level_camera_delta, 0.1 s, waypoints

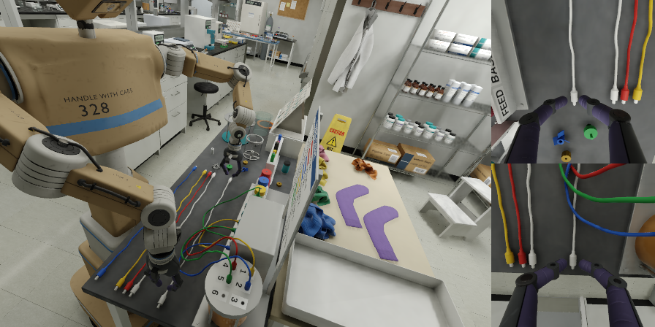R -124 689 337, 0 100 0, 96 0 -28, 17, tips 0 -17 146, 0 17 146. L 35 688 887, 0 100 0, -96 0 27, 17, tips 0 17 146, 0 -17 146. Base. Camera 752, 9 57 82, 99 -16 0

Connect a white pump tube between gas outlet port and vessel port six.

R500513500500500500501t500500501i500501500 L499514499500500500501t500500501i500499500
